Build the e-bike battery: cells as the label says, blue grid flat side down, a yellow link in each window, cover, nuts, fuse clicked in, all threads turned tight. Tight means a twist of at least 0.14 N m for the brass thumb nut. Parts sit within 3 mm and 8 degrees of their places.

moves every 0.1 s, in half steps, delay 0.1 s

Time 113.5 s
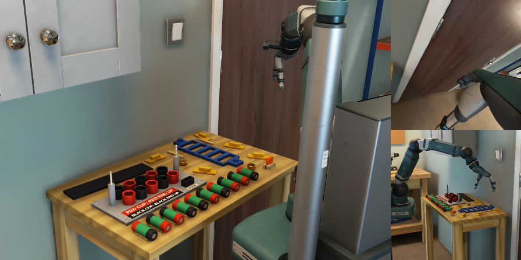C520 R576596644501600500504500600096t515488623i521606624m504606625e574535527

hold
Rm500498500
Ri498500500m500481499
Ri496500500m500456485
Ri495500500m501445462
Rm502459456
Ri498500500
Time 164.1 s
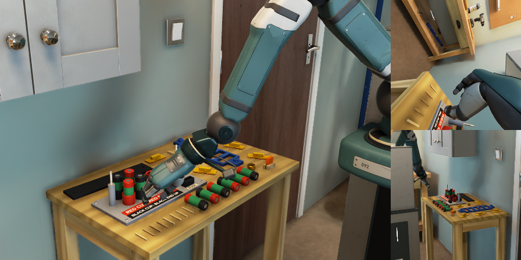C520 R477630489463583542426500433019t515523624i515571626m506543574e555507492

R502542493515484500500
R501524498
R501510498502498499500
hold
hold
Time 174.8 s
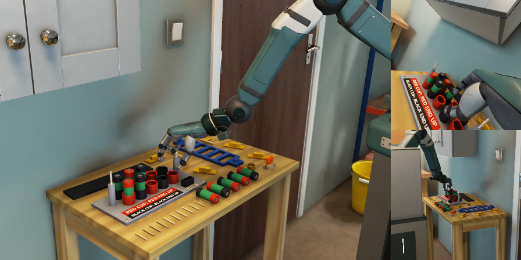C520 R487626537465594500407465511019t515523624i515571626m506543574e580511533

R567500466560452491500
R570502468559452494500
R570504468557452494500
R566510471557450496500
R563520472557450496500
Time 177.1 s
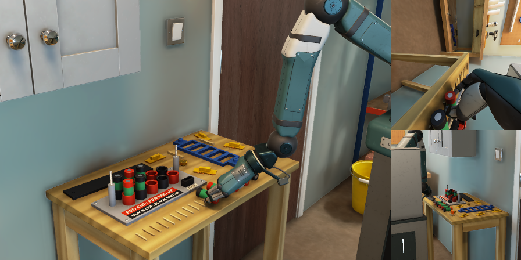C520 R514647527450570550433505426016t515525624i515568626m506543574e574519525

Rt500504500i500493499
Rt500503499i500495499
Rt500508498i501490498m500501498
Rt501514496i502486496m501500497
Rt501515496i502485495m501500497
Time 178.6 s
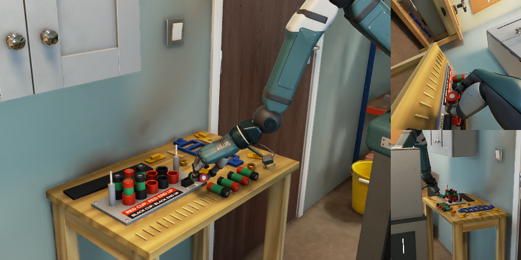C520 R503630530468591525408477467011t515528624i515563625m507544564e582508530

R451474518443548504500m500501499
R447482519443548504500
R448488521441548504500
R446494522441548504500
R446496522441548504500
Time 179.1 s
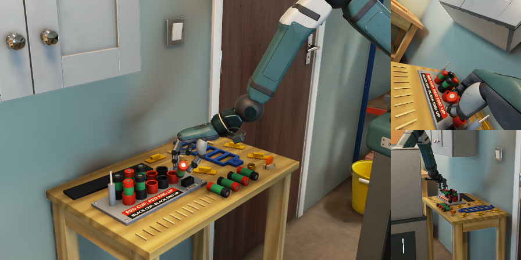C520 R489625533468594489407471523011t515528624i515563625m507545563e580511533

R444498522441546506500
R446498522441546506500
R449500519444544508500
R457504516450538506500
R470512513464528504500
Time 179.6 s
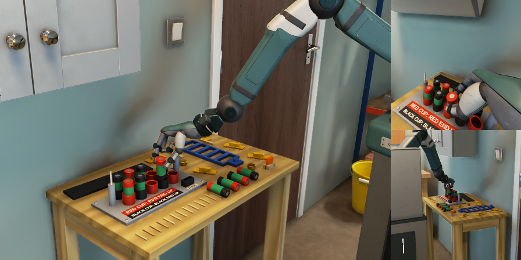C520 R475625537453579459426491567011t515528624i515563625m507545563e574518536

R482514509478516504500
R493510506490508503500
hold
R501500502
hold
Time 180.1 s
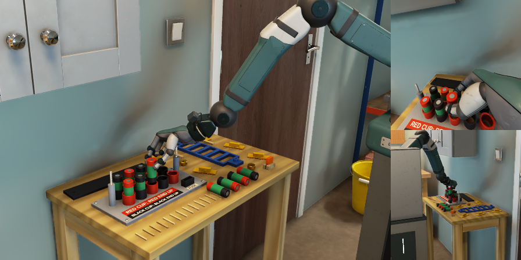C520 R472627538447571454434500575011t515528624i515563625m507545563e573521536

hold
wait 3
R500506500
R498512501
R498518501
R498520501
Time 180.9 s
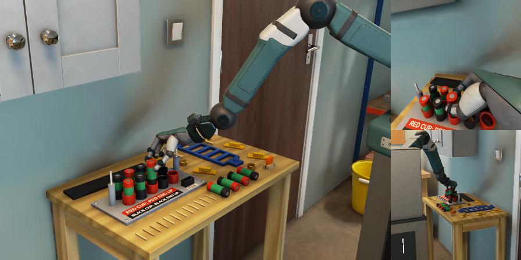C520 R471629538447571454434500575011t515528624i515563625m507545563e572523537

R501524502
R501526502
R500524500
R500518500
R500510500
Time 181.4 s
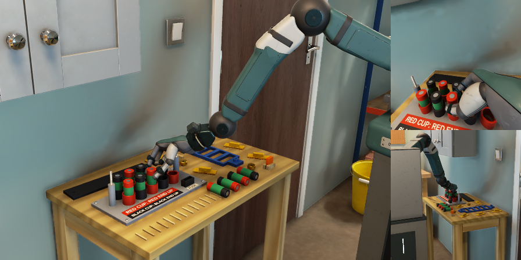C520 R471635538447571454434500575011t515528624i515563625m507545563e569527537

hold
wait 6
Rt500508498i501493498
Rt500499500i500499500
Rt500498500i500502500
Rt500496500i500504500
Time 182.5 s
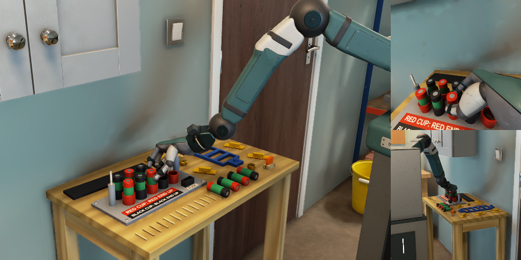C520 R471635538447571454434500575014t515526624i515564626m507545563e569527537

Rt500496500i500504500
Rt500497500
R501500502t501500500
Rt500501500i500502500
R500490500i500502500
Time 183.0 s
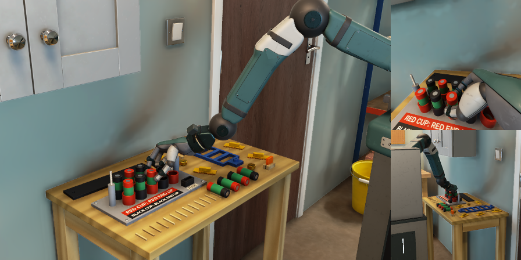C520 R471635539447571454434500575018t515523624i515567626m507545563e569527537

R499470498502498499500i500502500
R499456498512492499500i500502500
R501452498529480498500i500503500m500500501
R515464496545468496500t500499500m500499505
R538478493555460497500m500498507
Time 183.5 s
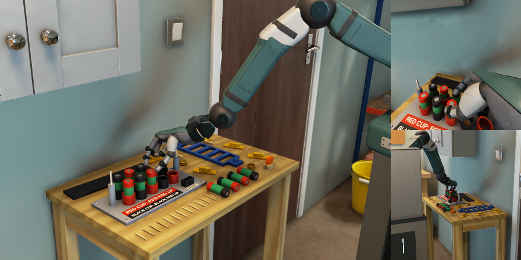C520 R473626539454580462425488565019t515523624i515571625m507544565e573520536

R558490492559458496500m500499507
R566496490561456495500m500500506
R568498489561456495500
R570500488562456497500
R570500488560456498500m499500501
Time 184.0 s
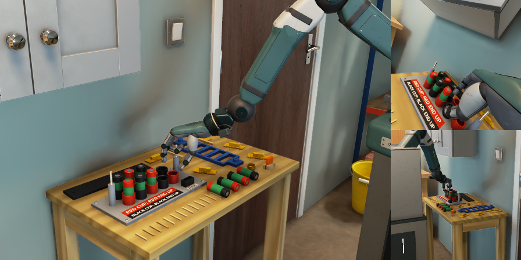C520 R488626538465593491408468525019t515523624i515571626m507543573e579512535

R570500488560456498500
R570502488561456495500m500500501
R572502490562456497500
R570504490560456498500
R572504490560456498500
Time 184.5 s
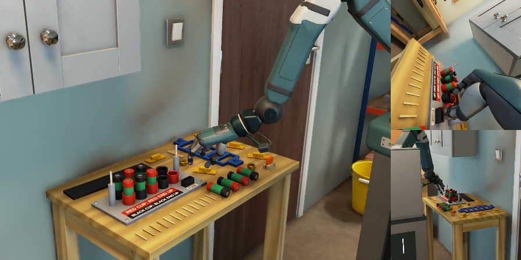C520 R508626537462587531410473466019t515523624i515571626m507543574e586504532

R569512493560456499500
R565524494560458499500
R551544496554462499500
R530562498544470500500
R512564499529480500500
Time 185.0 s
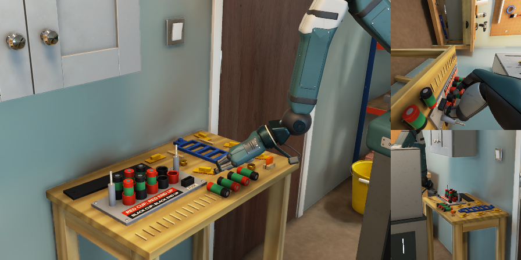C520 R521633536447566554429500430019t515523624i515571626m507543574e582508529

R502550499516488499500
R502528499508494500500
hold
R500502500
hold
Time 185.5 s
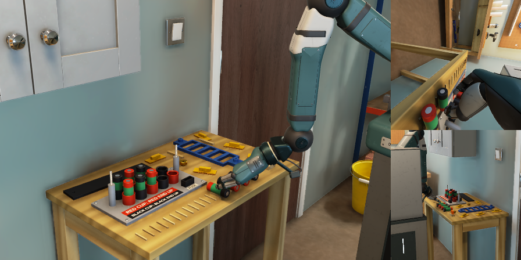C520 R522640536444562556433506426019t515523624i515571626m507543574e576515529

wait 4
R500518500
R499534498
R499538498502498499500
R499528498t500505500i500494500
R502514499500500500500
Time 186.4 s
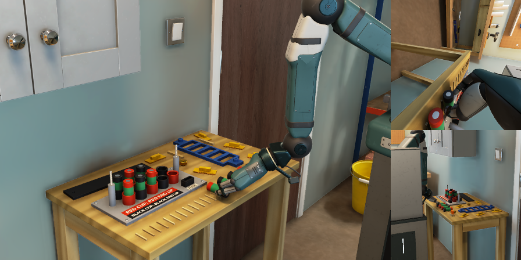C520 R521646536444561556433507426019t515523624i515571626m507543574e572521529

Ri500494500
R500500500t500504500i500494500
Rt500499500i500498500
Rt501505499i501494498m500500499
Rt501511497i502489496m500500497
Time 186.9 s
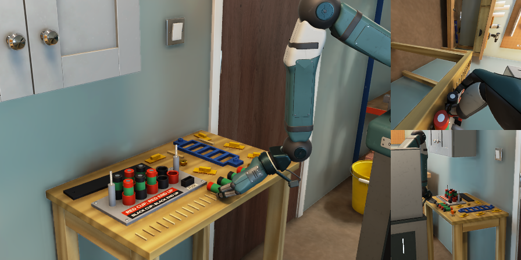C520 R522647536444561556433506426013t515526625i515565626m507543574e572521529

Rt501515496i502487496
R500496500m500500497
R498478501498502501500t501515496i502487496m500500497
R494458502492506500500t501514496m500500497
R481448505475518499500m500500497
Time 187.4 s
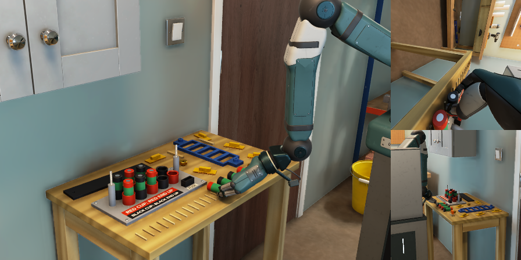C520 R521644536445562556432506427010t515528624i516564625m507543570e575517529

R467448509458532498500
R456450513445540497500m500500497
R454452513441544496500
R452454514441546498500m500500497
R452460516441546498500
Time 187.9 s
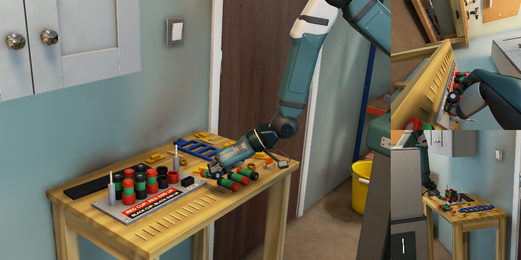C520 R513632538462583540413482454010t515528624i516564625m507543566e583507532

R451466516440548501500
R449474517440548501500m500501499
R447482519442548500500
R445488520442548502500
R443492520442548502500
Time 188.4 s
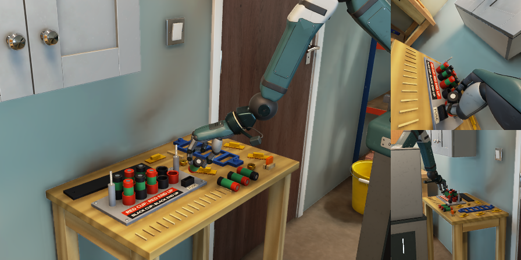C520 R500626541472596505404471507010t515528624i516564625m507544563e584506535

R443494520443548504500
R443496520443548504500
R445498520443548504500
R447500519445546503500
R453504518451542504500
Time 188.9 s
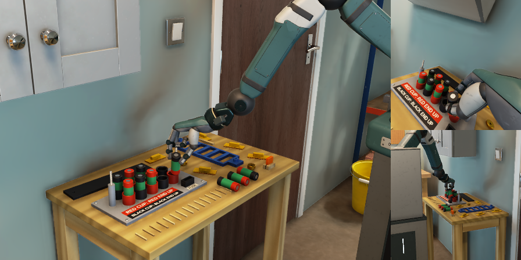C520 R485625544464588470420486558010t515528624i516564625m507544563e579512538

R468510513466530504500
R483514507480518504500
R493510504490508503500
hold
hold
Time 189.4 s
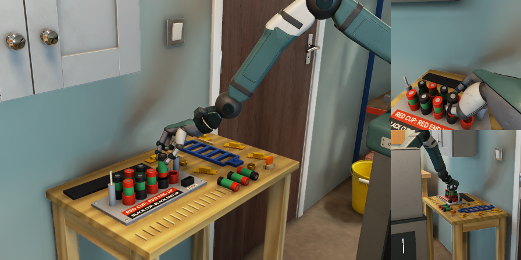C520 R478627546455579459433500574010t515528624i516564625m507544563e576517539

hold
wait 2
Rt502514496i501487496m500501499
hold
hold
R500506500499500498500
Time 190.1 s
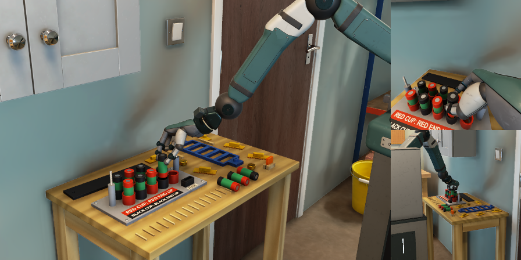C520 R479627546455579459433500574011t516528624i515564625m507545562e576517540

R498512499
R498520499
R498524501503498497500
R498524501512490490500
R498520499518482482500
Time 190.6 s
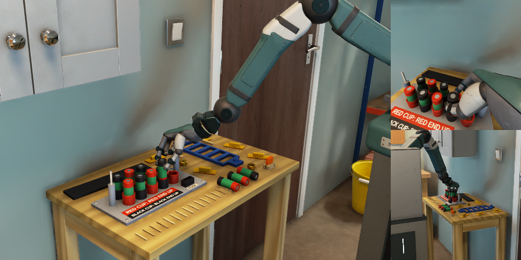C520 R478632546459582460431500572011t516528624i515564625m507545562e574520540

R497516497516482485500
R498512499511488488500
R500506500
R502502499501498498500
hold
